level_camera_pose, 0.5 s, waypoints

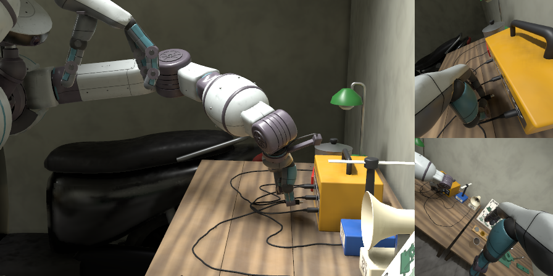R -172 130 1058, 0 100 0, 100 0 1, 119, tips 21 -14 152, 30 130 154, 6 130 155. L 216 519 1513, 17 98 -4, 1 -4 -100, 0, tips 24 -42 133, 27 -69 136, 9 -55 79. Base. Camera 558, 0 22 98, 100 0 0
R457533514500600500600500501119t500500500i500500500m500500500 L554630628517598496501496400000t500500500i500500500m500500500 B500500500

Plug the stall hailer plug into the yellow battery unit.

L563630627518598496501496400000t501493497i502506496
